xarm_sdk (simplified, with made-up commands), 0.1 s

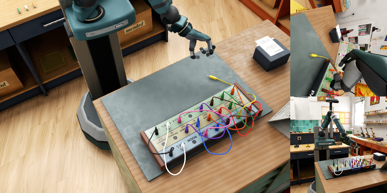R 501 362 177, 61 -10 -78, 17 99 1, 16, tips 17 25 106, 17 69 108, 7 43 75. Base. Camera 1245 -135 1147, -56 16 -81, 38 92 -7
arm.set_servo_cartesian([500.6, 361.7, 176.8, 179.5, 38.4, 170.1])
arm.set_gripper_position(142)
arm.move_thumb(16.9, 25.0, 106.4)
arm.move_index(17.0, 68.8, 107.5)
arm.move_middle(6.5, 43.2, 74.7)
base.move(0.0, 0.0, 0.0)

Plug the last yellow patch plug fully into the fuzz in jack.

arm.set_servo_cartesian([481.6, 410.4, 142.1, 179.7, 35.2, 172.7])
arm.move_thumb(16.8, 25.3, 106.3)
arm.move_index(16.8, 68.7, 107.5)
base.move(-0.1, 0.0, 0.0)
